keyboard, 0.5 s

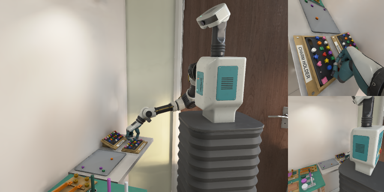R -84 604 1458, -4 100 -1, -94 -4 -35, 3, tips 17 33 107, 18 58 108, 7 43 70, -10 41 62, -22 40 56. Base. Camera 1445, 0 19 98, 100 0 0

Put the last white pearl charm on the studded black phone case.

> z3 thumb 0 -5 1 index 0 5 1
